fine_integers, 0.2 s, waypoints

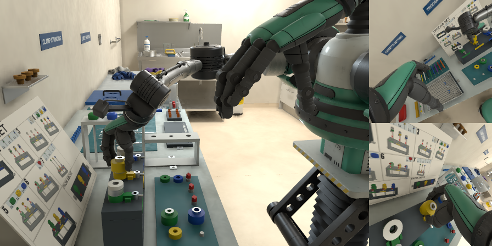R 554 -19 156, 1 0 -100, 62 -79 0, 37, tips 7 20 123, 25 70 125, 7 74 126, -10 43 57, -22 42 51. L 324 275 378, 0 0 -100, -100 0 0, 96, tips 15 12 123, 21 -106 124, 4 -106 125, -13 -107 122, -28 -104 102. Base. Camera 476 653 483, -11 -94 -32, -99 11 2
55390,-1899,15566,29688,10235,129,3743,668,1996,12336,2534,7034,12536,698,7444,12606,-970,4273,5668,-2195,4163,5084,32398,27535,37813,22200,-22178,-20,9600,1509,1200,12309,2110,-10567,12423,397,-10620,12530,-1254,-10689,12154,-2813,-10438,10222,0,0,0

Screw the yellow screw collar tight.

55368,-1859,15487,29632,10327,85,4839,968,1196,12336,2434,7934,12436,698,8144,12506,-970,4073,5868,-2195,4063,5384,32375,27580,37798,22226,-22207,-10,9600,1506,1196,12310,2112,-10563,12425,397,-10617,12531,-1257,-10691,12154,-2814,-10436,10223,-24,36,1
